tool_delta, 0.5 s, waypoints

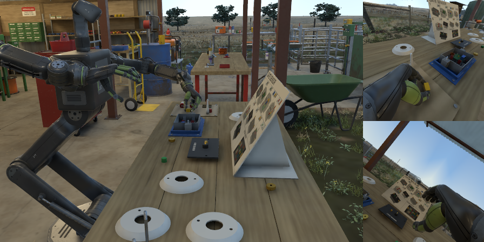R -182 215 1089, 69 71 11, 71 -70 10, 70, tips 15 5 125, 21 89 126, 4 89 125, -12 90 122, -27 91 108. L 28 440 1658, -32 76 -57, -87 0 49, 8, tips 15 -30 124, 15 -62 125, 7 -44 63, -10 -42 56, -22 -41 51. Base. Camera 460, -1 29 96, 100 3 0

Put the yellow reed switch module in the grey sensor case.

R500500500500500500499t500500500i500500500m500500500r500500500l500500500 L499500502500500500492t500497499i500504499m500500500r500500500l500500500 B500500500
